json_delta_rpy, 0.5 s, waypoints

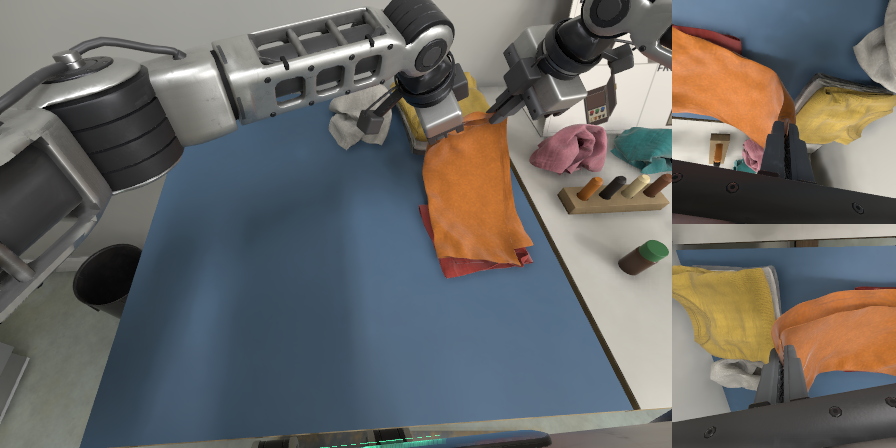R 542 -308 211, 36 14 -92, -91 -19 -38, 3. L 517 -205 207, 32 -43 -84, 95 17 27, 3. Base. Head -5 55. Camera 112 -6 546, 57 -5 -82, -9 -100 0

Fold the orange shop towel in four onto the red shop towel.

{"right": {"position": {"x": -35.5, "y": -4.6, "z": -2.5}, "rotation": {"roll": 1.5, "pitch": 1.8, "yaw": -5.2}, "grip": 0.02}, "left": {"position": {"x": -19.8, "y": -0.1, "z": -2.0}, "rotation": {"roll": 2.7, "pitch": -1.1, "yaw": -4.7}}, "base": {"forward": -0.2, "left": 0.0, "turn_left": 0.0}}
